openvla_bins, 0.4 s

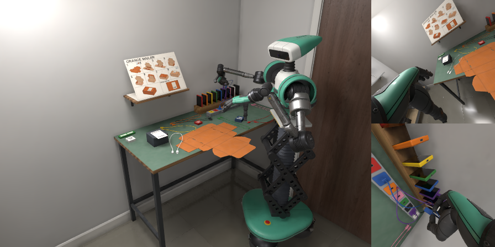R 364 -334 2327, 73 53 44, -49 -5 87, 1, tips 17 35 107, 18 57 108, 7 45 65, -10 43 58, -21 41 52. L 261 -49 1391, -19 83 53, 83 42 -37, 96, tips 15 12 123, 21 -106 124, 4 -106 125, -13 -107 122, -28 -104 102. Base. Camera 1763, -4 -91 -42

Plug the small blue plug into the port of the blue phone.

128 128 128 128 128 128 0 128 128 128 128 128 128 128 128 128 128 128 128 128 128 128 128 128 128 128 128 128 255 128 128 128 128 128 128 128 128 128 128 128 128 128 128 128 128 131 128
